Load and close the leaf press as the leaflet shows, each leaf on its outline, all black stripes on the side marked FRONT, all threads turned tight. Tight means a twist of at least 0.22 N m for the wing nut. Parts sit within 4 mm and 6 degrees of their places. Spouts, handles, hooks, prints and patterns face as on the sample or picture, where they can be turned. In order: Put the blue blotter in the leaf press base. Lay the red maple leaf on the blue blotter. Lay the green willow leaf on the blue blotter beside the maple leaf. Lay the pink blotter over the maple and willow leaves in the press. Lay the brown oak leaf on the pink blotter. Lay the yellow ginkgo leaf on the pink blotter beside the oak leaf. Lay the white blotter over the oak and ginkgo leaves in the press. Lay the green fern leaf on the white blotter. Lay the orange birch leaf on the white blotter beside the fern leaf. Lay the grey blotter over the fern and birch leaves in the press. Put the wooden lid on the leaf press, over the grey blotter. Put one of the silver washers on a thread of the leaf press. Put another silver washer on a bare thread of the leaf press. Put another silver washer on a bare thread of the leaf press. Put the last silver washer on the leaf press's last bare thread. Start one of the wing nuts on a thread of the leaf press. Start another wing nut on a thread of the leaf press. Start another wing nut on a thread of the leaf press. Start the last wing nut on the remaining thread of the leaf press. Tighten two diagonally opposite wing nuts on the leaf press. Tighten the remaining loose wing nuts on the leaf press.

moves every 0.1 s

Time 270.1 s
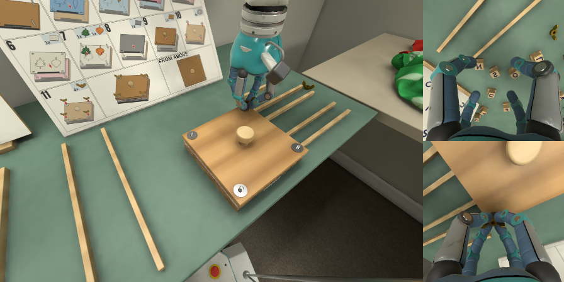C550 R515551325500600500428500569010t500489622i511500623m500512623r488500623e587484323 L400534255500600500565500424070t500542623i541500623m500459623r459500623e359456201 E480550

R500502499500558500500
R500501500501560500500t500504499i493499497m499493497r508499496
R500501500501561500500e501517493
R500501500500561500500
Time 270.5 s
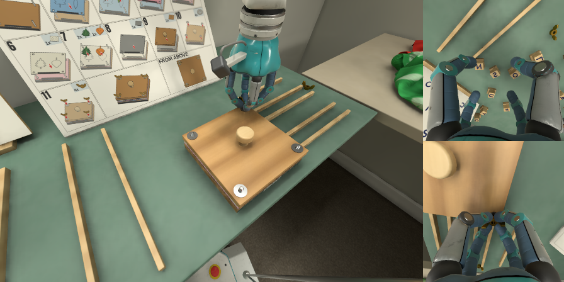C550 R515552325500600501496499600010t500489622i511500623m500512623r488500623e588490321 L400535255500600500565500424070t500542623i541500623m500459623r459500623e359456201 E480550

R500500499500561500500i492499496m499493496r508499496
R500499499501561500500t500504498i493499496m499493496r508499496
R500499499501561500500i493499496m499493496r508499496
R500499499500560501500i493499496m499493497r508499496
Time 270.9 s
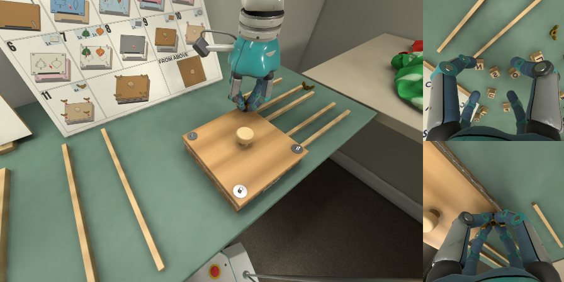C550 R515552325501600500576499565010t500489623i511500623m500512623r488500623e588496318 L400535255500600500565500424070t500542623i541500623m500459623r459500623e359456201 E480550

R499499499500560501500i493499496m499493497r508499496
R499499499501560500500
R499499499501560500500e497520490
R499499499501560500500
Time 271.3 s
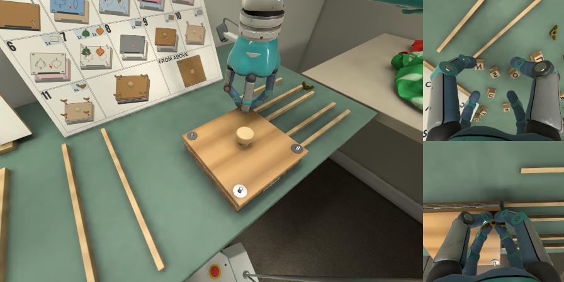C550 R515552325500600500598500481010t500489622i511500622m500512623r488500622e587503315 L400535255500600500565500424070t500542623i541500623m500459623r459500623e359456201 E480550

R499499499500560501500
R499499500500560501500e498508495
R499499500501560500500e499502499
R499499500501561500500e499502499
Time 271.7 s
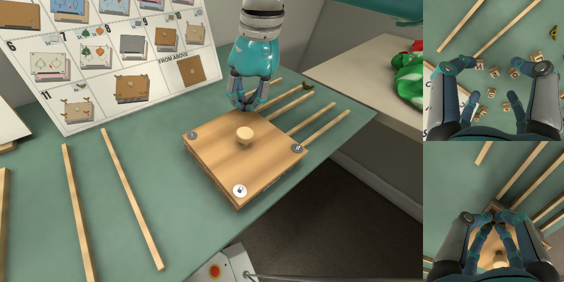C550 R515552325500600500536500407010t500489622i511500622m500512623r488500622e587507312 L400535255500600500565500424070t500542623i541500623m500459623r459500623e359456201 E480550

R500499500501560500500e500502499
R500499500500560500500e499504498
R500499500500560500500e500501499
R500499500501560501500e501499500
